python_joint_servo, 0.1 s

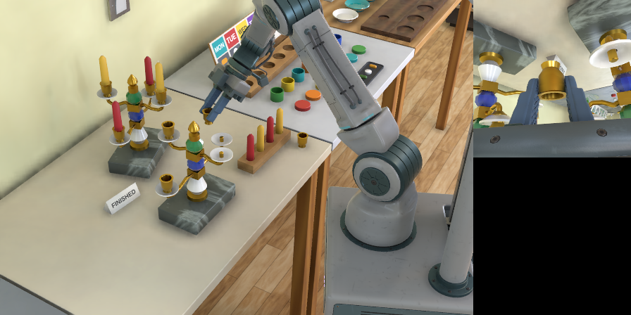R joints 29 37 -33 104 67 70 45, 480 -316 178, 52 39 -76, -60 80 0, 27. Torso joints 592. Base. Camera 233 1153 1153, 9 -79 -60, -99 -11 -1
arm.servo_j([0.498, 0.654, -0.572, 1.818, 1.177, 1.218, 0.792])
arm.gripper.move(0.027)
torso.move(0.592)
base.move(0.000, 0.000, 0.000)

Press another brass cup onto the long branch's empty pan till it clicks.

arm.servo_j([0.449, 0.520, -0.600, 1.958, 1.129, 1.193, 0.795])
arm.gripper.move(0.017)
